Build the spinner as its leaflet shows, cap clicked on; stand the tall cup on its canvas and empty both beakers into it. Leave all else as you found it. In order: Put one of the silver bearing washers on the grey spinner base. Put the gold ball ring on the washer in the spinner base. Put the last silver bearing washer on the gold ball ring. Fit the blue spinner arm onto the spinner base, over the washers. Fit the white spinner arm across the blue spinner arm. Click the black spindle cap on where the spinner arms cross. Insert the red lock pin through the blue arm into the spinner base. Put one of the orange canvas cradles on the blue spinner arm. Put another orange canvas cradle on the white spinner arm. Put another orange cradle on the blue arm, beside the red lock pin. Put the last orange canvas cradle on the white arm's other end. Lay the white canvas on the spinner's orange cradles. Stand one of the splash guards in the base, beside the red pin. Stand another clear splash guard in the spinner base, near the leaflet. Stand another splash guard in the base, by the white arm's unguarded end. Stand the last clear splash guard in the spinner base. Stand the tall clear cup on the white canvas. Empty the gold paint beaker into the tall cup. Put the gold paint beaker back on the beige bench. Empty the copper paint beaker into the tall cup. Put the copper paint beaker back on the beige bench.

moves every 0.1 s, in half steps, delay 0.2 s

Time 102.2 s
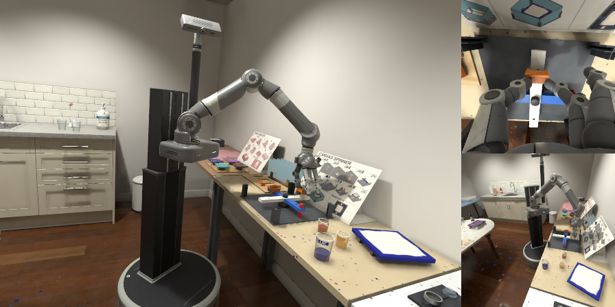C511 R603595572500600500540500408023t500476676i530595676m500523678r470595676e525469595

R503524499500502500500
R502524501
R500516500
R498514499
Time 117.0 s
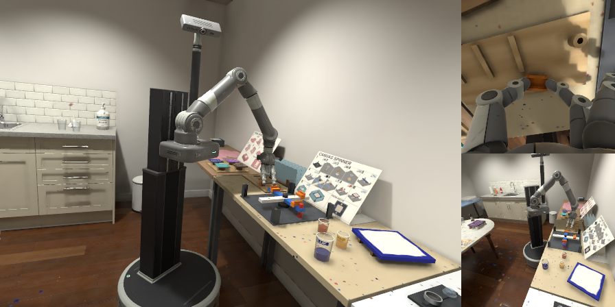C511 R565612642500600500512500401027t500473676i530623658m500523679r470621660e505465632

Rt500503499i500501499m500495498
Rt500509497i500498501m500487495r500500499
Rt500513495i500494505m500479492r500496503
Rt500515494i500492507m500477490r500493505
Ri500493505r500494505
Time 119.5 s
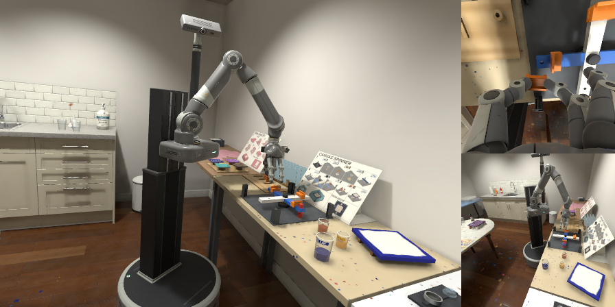C511 R563590585500600501529501404023t500475676i530595676m500521678r470601674e499448603

R493500383499490502500
R494504390500490500500
R497508404498492499500
R498520439498494499500
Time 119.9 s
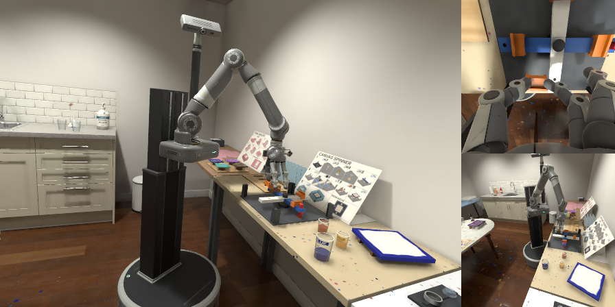C511 R562591563499600501536501407023t500475676i530595676m500521678r470601674e502448591

R499532476
R500524496
R501508498
hold
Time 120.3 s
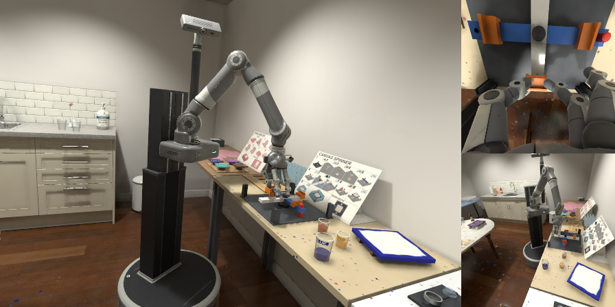C511 R562596555499600500538500408023t500475676i530595676m500521678r470601674e506451587

hold
hold
R500510500
R501522498500498500500
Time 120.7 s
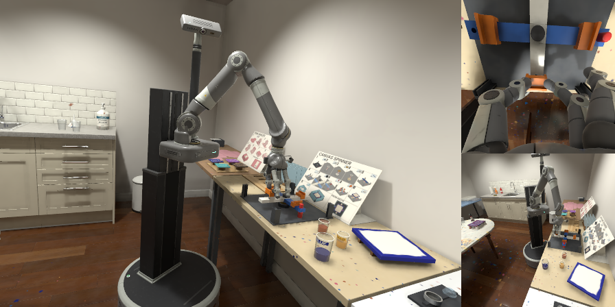C511 R562596555500600500538500408023t500475676i530595676m500521678r470601674e507451587

R501522498
R501516498
R498514499
R500514500
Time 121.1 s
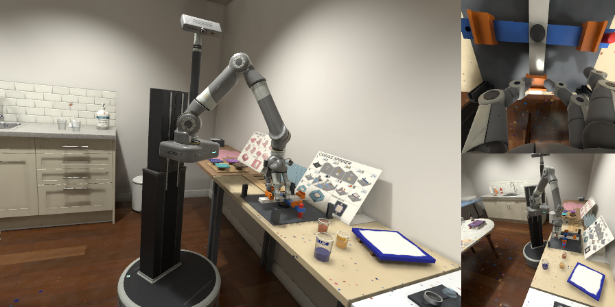C511 R562600554499600500539500408023t500475676i530595676m500521678r470601674e509453586

hold
R500502500m500477491
Rt500511496i500508497m500483493r500506496
Rt500503499i500519490m500495498r500517489
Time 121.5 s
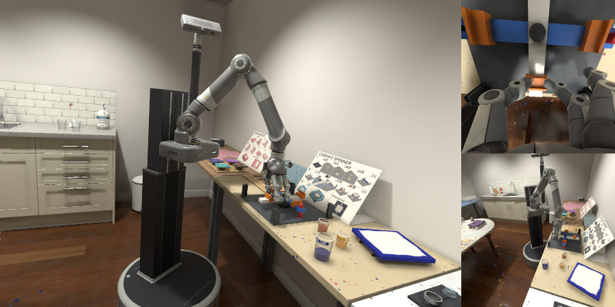C511 R562602554500600500539500408023t500475676i530595676m500521678r470601674e511454586

R500498500t500498500i500524486m500504500r500518488
Rt500497500i500521485m500505500r500514490
Rt500496500i500514489m500506500r500508493
Rt500498500m500503500r500505495
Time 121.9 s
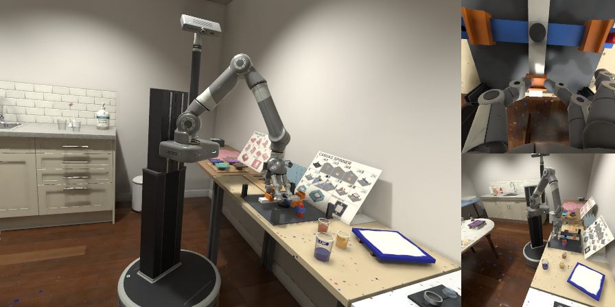C511 R562602554500600500539500408028t500473676i530619661m500525678r470619662e510454586

Rr500505496
Rr500503497
Rr500506495
hold
hold
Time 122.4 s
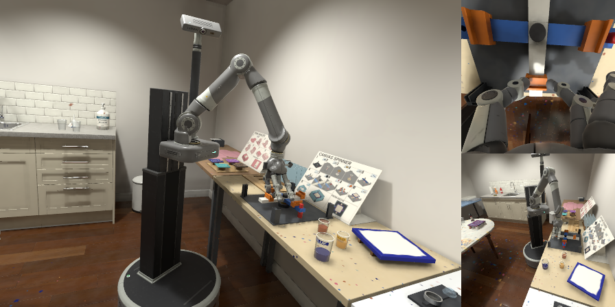C511 R562602554500600500539500408032t500472676i530624657m500526678r470620661e510454586

R500484500r500503497
R500470500
R498466499
R498474499r500503497
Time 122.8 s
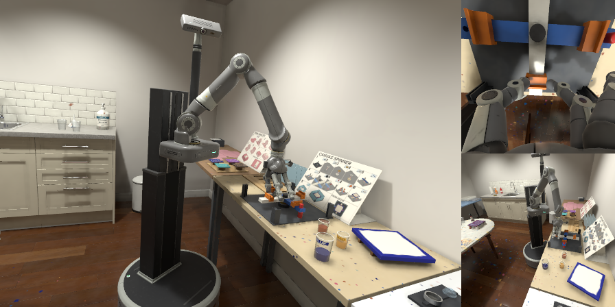C511 R562597554500600500539500408032t500472676i530625657m500526678r470622659e508453586

R500486500
hold
R500500500
hold
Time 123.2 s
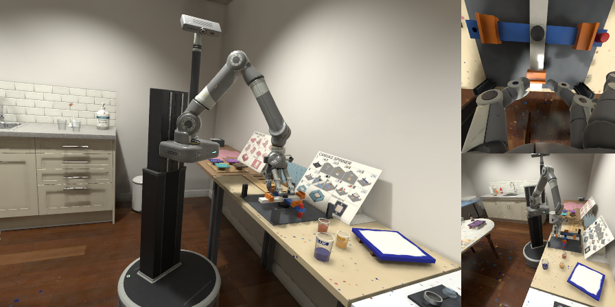C511 R562595554500600500539500408032t500472676i530625657m500526678r470622659e506451587

hold
Rt500491504i500495504m500509503r500499501
Rt500472507i500485512m500530506r500488509
Rt500448504i500474518m500543504r500477515
Rt500445497i500473516m500553497r500477514
Rt500461494i500479511m500538494r500481510
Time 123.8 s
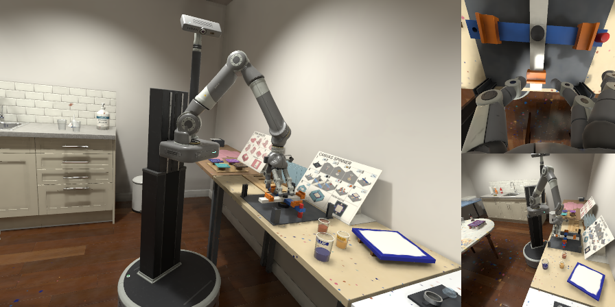C511 R562595554500600500539500408080t500449683i530612667m500552684r470611668e506451587

Rt500479494r500488506
Rt500488495i500495502m500508497r500493503
Rt500493497m500503499
R500494500t500501498i500495500m500497499r500494500
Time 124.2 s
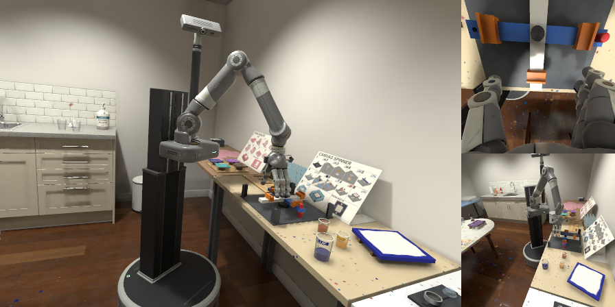C511 R562595554500600500539500408152t500411677i530592678m500589678r470592678e506451587

R503474497500502500500t500511499i500488500m500488500r500488500
R509456493501506498500t500512500i500488500r500489500
R523450486502516494500t500511500i500489500m500489500r500489500
R538456476504524491500t500508500i500489500m500489500r500489500
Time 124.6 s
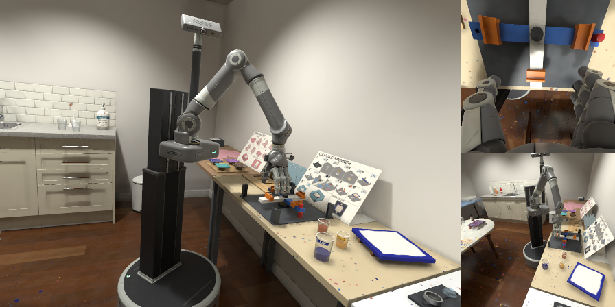C511 R563590554500600500537500407139t500417676i530580678m500579678r470580679e503449587

R550474466504532489500t500507500i500489500m500489500r500489500
R559488461505540487500t500506500i500489500m500489500r500489500
R561496460508542486500t500506500i500489500m500489500r500489500
R561500462508540486500t500507500i500489500m500489500r500489500
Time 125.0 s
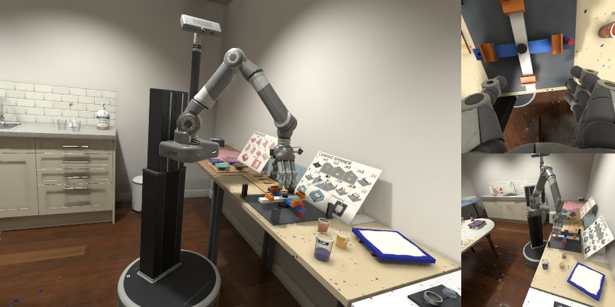C511 R575583546510599503510502400115t500427676i530566678m500565678r470566678e504450585

R559500459506540485500t500508500i500489500m500489500r500489500
R561500460507540483500t500509500i500489500m500489500r500489500
R561500462509540484500t500510500i500488500m500488500r500489500
R561500460510540485500t500510500i500488500m500488500r500489500e529526488
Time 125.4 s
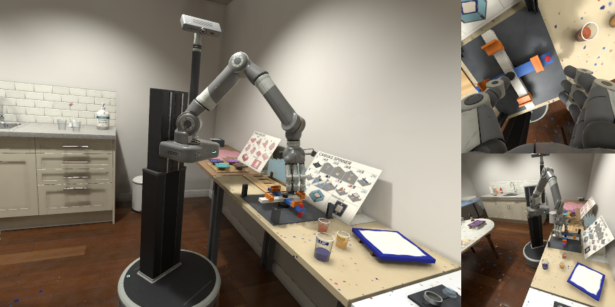C511 R587583539520598504483507402097t500433677i530554678m500554678r470555678e510454581

R561500460512540486500t500510500i500488500m500488500r500488500
R561502462512540486500t500510500i500488500m500488500r500488500
R561500460513540484500t500510500i500488500m500488500r500488500
R561500460515540484500t500510500i500495500m500495500r500494500
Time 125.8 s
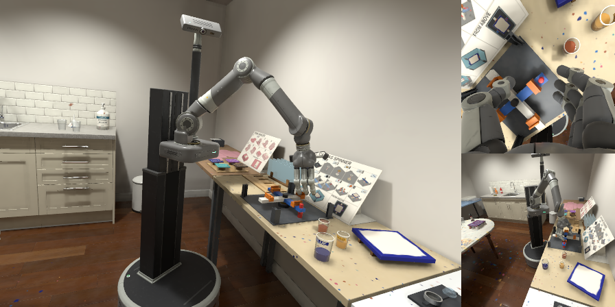C511 R603583529532595505452520415069t500446677i530538678m500538678r470539679e517461578

R561500462517538485500t500511500i500494500m500495500r500494500
R561502462517538485500t500512500
R561502460517538485500t500512500
R561500460519538484500t500502499r500498499
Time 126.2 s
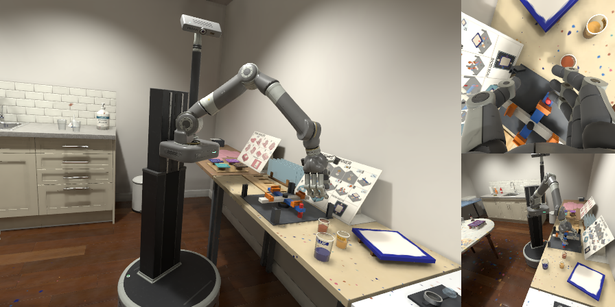C511 R617583520543590506433536435051t500458677i530532678m500532678r470532679e523468572

R561500460521536485500t500506498i500497499m500496499r500496499
R561502462521536485500t500503499i500499500m500499500r500499500
R561508462521536485500t500508498i500497499m500497499r500497499
R560514464520534487500t500512498i500495499m500495499r500495499
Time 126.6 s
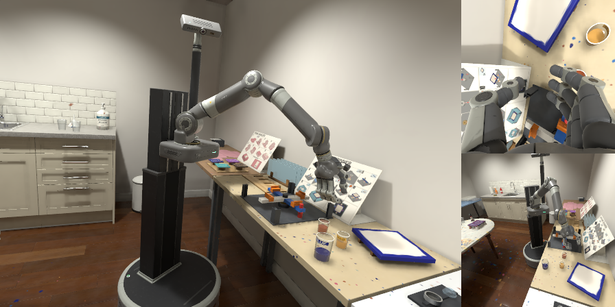C511 R631583512553585507423551463043t500463675i530530678m500530678r470530678e529477566

R553526465518530488500t500500501i500501500m500501500r500501500
R543540472515526489500t500499502
R530548480513518490500t500497502i500504501
R520548487507512492500t500499500
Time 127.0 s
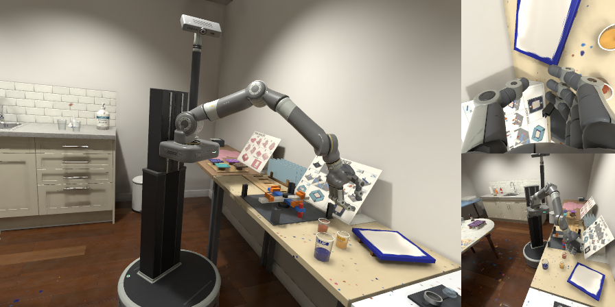C511 R641589505559580506421560485038t500468676i530529678m500529678r470529678e534489560

R512550492504508495500
R506552496
R503550499501502498500
R500544500
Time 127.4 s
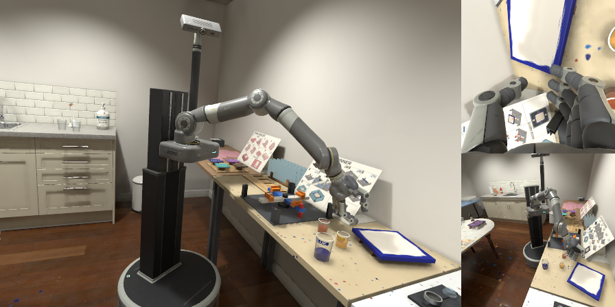C511 R644599503562578506422563493040t500467676i530531678m500530678r470530678e536497556

R500524500
hold
hold
hold
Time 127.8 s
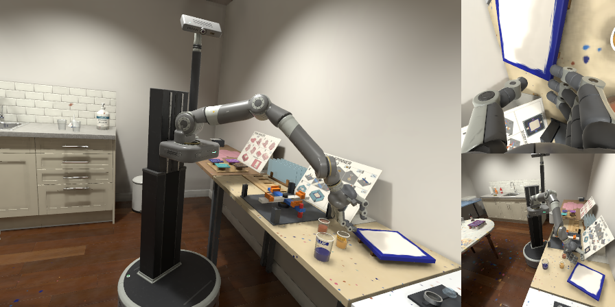C511 R644605503563578505423563493040t500467676i530531678m500530678r470530678e537501555

hold
R497516501
R496532500500502500500
R498538499
R500534500
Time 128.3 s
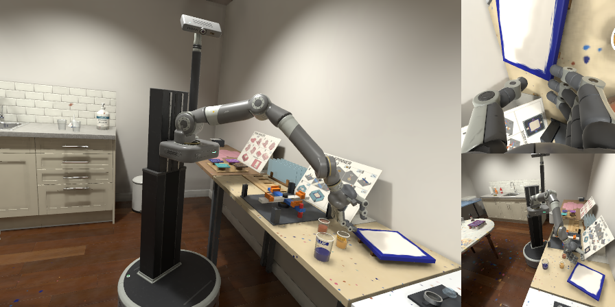C511 R644608503563578505423563494040t500467676i530531678m500530678r470530678e537502554

R502528501
R504522500
R503514499
R502504501
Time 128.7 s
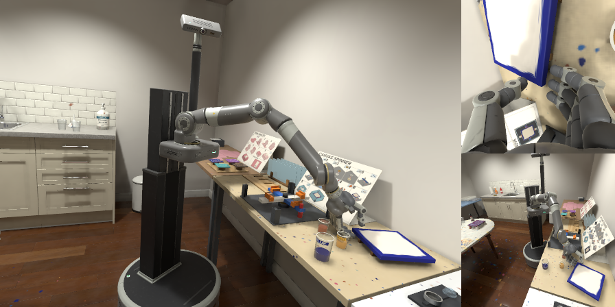C511 R644615503563578505423563494040t500467676i530531678m500530678r470530678e538507553

R506504500
R511504500i500502500m500502500
R513504501m500502501r500502501
R510504502
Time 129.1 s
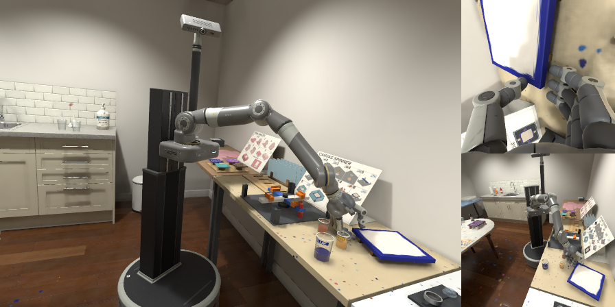C511 R645615503563578505423563494040t500467676i530530678m500530678r470530678e538508553

R510504502i500503500m500502501
R513504501i500502501r500502501
R514504501
R516504502m500502500
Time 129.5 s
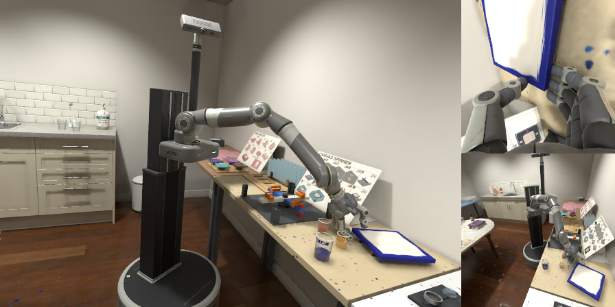C511 R647615503563578505422563494040t500467676i530531678m500530678r470530678e539510553

R518504503r500502500
R521504502
hold
hold
